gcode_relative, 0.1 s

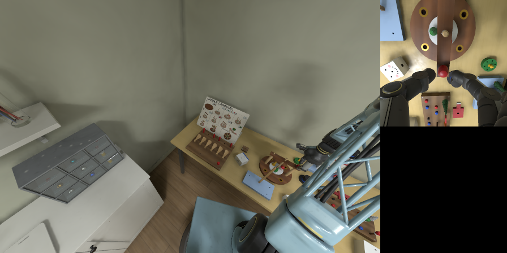R 558 -372 993, 3 -1 -100, 89 -45 3, 29, tips 0 -27 176, 30 123 158, 0 25 178, -30 123 159. Base. Camera 17 223 1759, 66 17 -73, 25 -97 0

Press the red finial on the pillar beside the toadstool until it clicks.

G91 G1 X-0.3 Y0.3 Z4.0 A0.0 B0.0 C0.0 S29.6
M100 (ring) 0.0 1.0 -1.4
